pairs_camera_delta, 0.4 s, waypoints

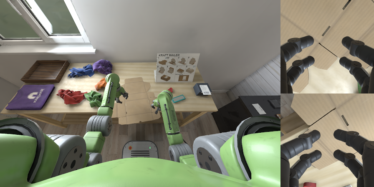R 146 116 815, -3 36 93, -91 -39 12, 19, tips 18 -18 147, 18 18 147, -18 18 146, -18 -18 147. L -159 50 836, 11 58 81, -70 63 -35, 41, tips 19 29 146, 18 -28 146, -18 -29 147, -18 29 146. Base. Head 0 58. Camera 1638, 0 -53 -85

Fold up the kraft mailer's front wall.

R: position x=-48 y=+74 z=-19 rotation rx=+7.8 ry=+3.3 rz=+28.3 grip=+1 thumb thumb_x=+0 thumb_y=-1 thumb_z=-1 index index_x=+0 index_y=+0 index_z=+0 middle middle_x=+0 middle_y=+0 middle_z=+0 ring ring_x=+0 ring_y=+0 ring_z=+0 | L: position x=+43 y=-3 z=+22 rotation rx=-7.7 ry=-6.6 rz=-27.8 grip=+1 thumb thumb_x=+0 thumb_y=+1 thumb_z=+0 index index_x=+0 index_y=-1 index_z=+0 middle middle_x=+0 middle_y=-2 middle_z=+0 ring ring_x=+0 ring_y=+2 ring_z=+0 | base forward=+0 left=+0 turn_left=+0.0
